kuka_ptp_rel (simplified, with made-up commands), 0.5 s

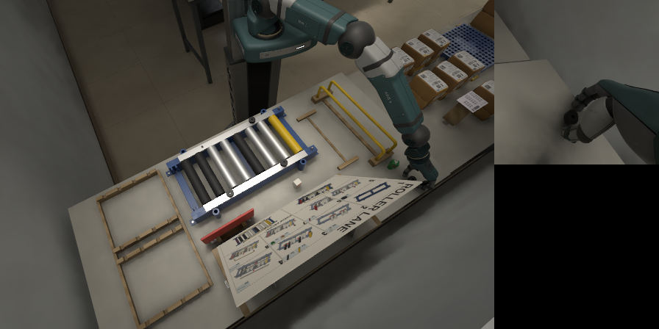R joints -28 82 46 15 0, 721 370 21, 0 0 -100, 88 47 0, 44, tips 15 17 124, 23 76 125, 6 76 125. Torso joints 742. Base. Camera 871 -325 902, -43 11 -90, 31 95 -3

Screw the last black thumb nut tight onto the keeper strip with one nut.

PTP_REL {A1 -0.01, A2 0.15, A3 -0.10, A4 -0.04, A5 0.00}
GRIP(34.5)
SET_thumb({thumb_x 0.2, thumb_y 5.1, thumb_z 0.1})
SET_index({index_x 0.1, index_y -4.9, index_z 0.6})
SET_middle({middle_x 0.0, middle_y -5.3, middle_z 0.1})
